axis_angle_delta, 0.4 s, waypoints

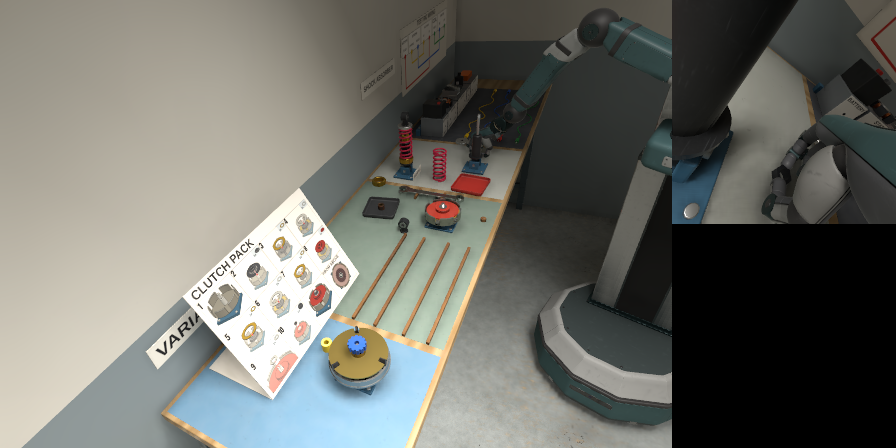R -8 -642 -2, 0 -4 -100, -13 -99 4, 6, tips 19 31 107, 18 61 109, 7 43 67. Base. Camera 1379 38 809, -53 -61 -59, -68 72 -13

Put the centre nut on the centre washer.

position: 0.7 0.2 4.6; rotation: -0.03 -0.05 1.00 0.5; gripper: 0.0; thumb: 0.0 0.8 -0.4; index: 0.1 -1.0 -0.5; middle: 0.0 0.0 -0.3
base: 0.0 0.0 0.0
